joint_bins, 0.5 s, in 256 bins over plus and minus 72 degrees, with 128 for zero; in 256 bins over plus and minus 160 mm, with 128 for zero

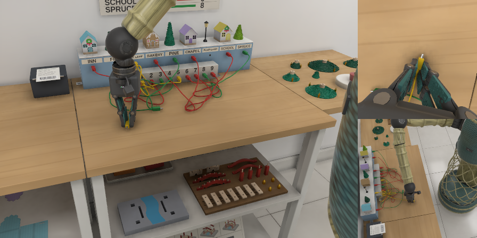R joints 113 29 35 101 -73 -46 -63, 739 -195 819, -1 -1 -100, 88 47 -1, 11. Torso joints 679. Camera 226 452 1299, 40 -76 -51, -88 -48 2

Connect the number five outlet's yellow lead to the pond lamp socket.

142 135 122 135 134 126 161 0 128
